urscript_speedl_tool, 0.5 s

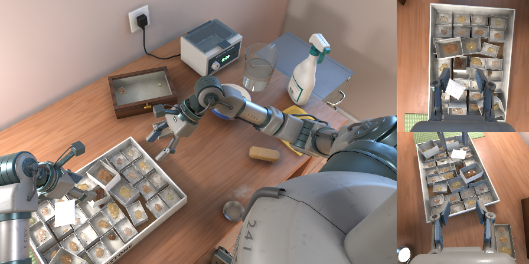R -91 746 476, -63 72 -30, -46 -3 89, 56. L -272 763 361, 31 91 28, 68 -1 -74, 56. Base. Camera 1656, 3 81 58, 100 -3 0

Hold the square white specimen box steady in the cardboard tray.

speedl(in_tool([0.052, 0.005, 0.093, 0.11, -0.13, -0.08]), a=5) # right
rq_move(106) # right
speedl(in_tool([-0.019, -0.011, 0.085, -0.03, -0.05, 0.03]), a=5) # left
rq_move(106) # left
set_base([0.000, 0.000, 0.000])
